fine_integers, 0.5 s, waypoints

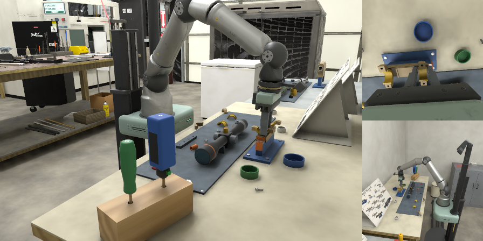R 582 -190 85, -3 0 -100, 0 -100 0, 27. Base. Camera 791 -1048 378, -49 82 -30, 86 51 -2
58238,-19021,8485,31407,-4,-534,2653,0,0,0

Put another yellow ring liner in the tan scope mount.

58238,-19021,10285,31419,33,-534,2667,2,2,0
